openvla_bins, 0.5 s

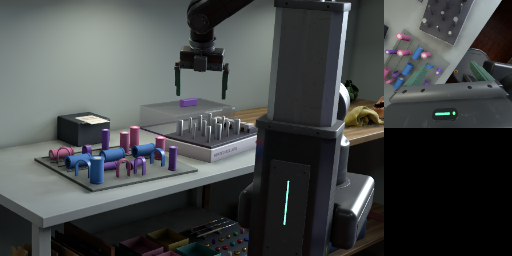R 25 -95 1690, -2 89 46, 99 9 -13, 110. Base. Camera 514, 6 -97 -23

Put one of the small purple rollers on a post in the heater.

115 133 117 132 125 126 255 128 128 128
